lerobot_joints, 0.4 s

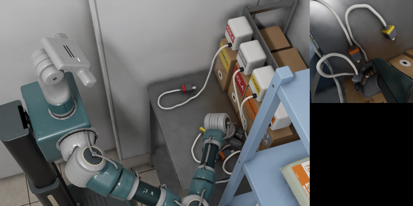R joints 60 40 -72 96 38 -76 -62, 631 -180 54, 66 -58 -48, 1 64 -77, 22, tips 16 27 124, 23 65 125, 5 63 125, -10 42 56, -22 41 51. Torso joints 719. Base. Camera 76 -665 1498, 19 47 -86, 93 -37 0
{"j1.pos": 60.2, "j2.pos": 39.6, "j3.pos": -71.6, "j4.pos": 95.9, "j5.pos": 38.2, "j6.pos": -75.5, "j7.pos": -62.4, "grip.pos": 23, "thumb_x.pos": 16.4, "thumb_y.pos": 27.5, "thumb_z.pos": 124.5, "index_x.pos": 23.4, "index_y.pos": 65.2, "index_z.pos": 125.1, "middle_x.pos": 5.3, "middle_y.pos": 63.4, "middle_z.pos": 125.3, "ring_x.pos": -10.3, "ring_y.pos": 42.0, "ring_z.pos": 56.0, "little_x.pos": -21.8, "little_y.pos": 41.4, "little_z.pos": 51.1, "t1.pos": 718.8, "forward.pos": 0.0, "left.pos": 0.0, "turn_left.pos": 0.0}

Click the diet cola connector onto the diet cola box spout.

{"j1.pos": 60.9, "j2.pos": 38.3, "j3.pos": -71.5, "j4.pos": 92.4, "j5.pos": 38.9, "j6.pos": -74.4, "j7.pos": -64.3, "grip.pos": 7, "thumb_x.pos": 18.3, "thumb_y.pos": 58.4, "thumb_z.pos": 112.3, "index_x.pos": 21.2, "index_y.pos": 50.5, "index_z.pos": 120.0, "middle_x.pos": 5.2, "middle_y.pos": 47.6, "middle_z.pos": 118.5, "ring_x.pos": -10.6, "ring_y.pos": 42.2, "ring_z.pos": 55.7, "little_x.pos": -21.1, "little_y.pos": 40.5, "little_z.pos": 51.6, "t1.pos": 718.7, "forward.pos": -0.1, "left.pos": -0.2, "turn_left.pos": 0.0}
